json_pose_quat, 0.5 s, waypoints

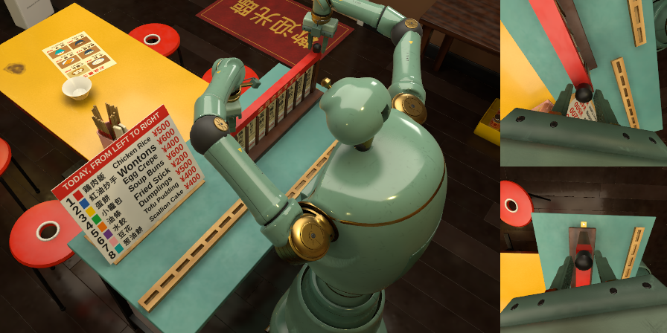R 502 -494 1035, 0 -1 -100, -97 -24 1, 40. L 510 -22 1037, 1 0 -100, -79 61 -1, 40. Base. Camera -135 704 2119, 37 -47 -80, -78 -62 1
{"right": {"position": [0.502, -0.494, 1.035], "rotation": [0.005, 0.789, -0.615, 0.002], "gripper": 0.040}, "left": {"position": [0.510, -0.022, 1.037], "rotation": [0.003, -0.442, 0.897, -0.003], "gripper": 0.040}, "base": [0.000, 0.000, 0.000]}

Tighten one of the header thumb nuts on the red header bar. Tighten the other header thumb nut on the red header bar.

{"right": {"position": [0.502, -0.495, 1.035], "rotation": [0.005, 0.788, -0.616, 0.002], "gripper": 0.000}, "left": {"rotation": [0.003, -0.441, 0.898, -0.003], "gripper": 0.000}, "base": [0.000, -0.001, 0.000]}
